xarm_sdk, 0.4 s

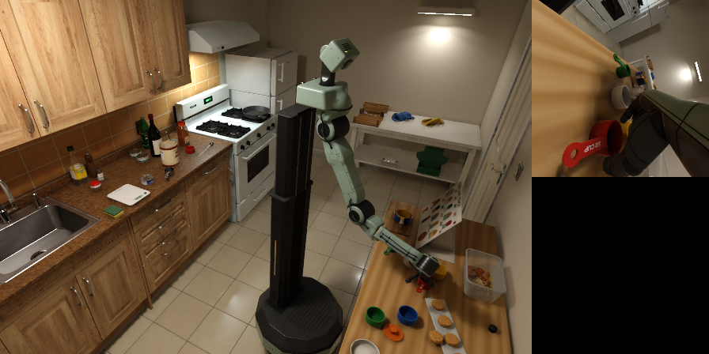R 622 71 915, 40 36 -84, -66 75 1, 49, tips 19 9 149, 20 101 150, 8 52 90, -13 48 80. Base. Camera 721 -1224 2085, -55 66 -52, 76 65 1
arm.set_servo_cartesian([621.8, 71.2, 915.1, 179.6, 32.7, -138.7])
arm.set_gripper_position(360)
arm.move_thumb(19.4, 8.7, 148.6)
arm.move_index(19.5, 101.0, 149.6)
arm.move_middle(7.8, 52.2, 89.8)
arm.move_ring(-13.4, 48.2, 80.2)
base.move(0.0, 0.0, 0.0)

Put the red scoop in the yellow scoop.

arm.set_servo_cartesian([621.4, 70.5, 908.6, 179.8, 32.7, -138.7])
arm.set_gripper_position(300)
arm.move_thumb(19.6, 13.1, 148.6)
arm.move_index(19.7, 95.9, 149.6)
arm.move_middle(7.8, 52.2, 90.3)
arm.move_ring(-13.4, 48.3, 79.4)
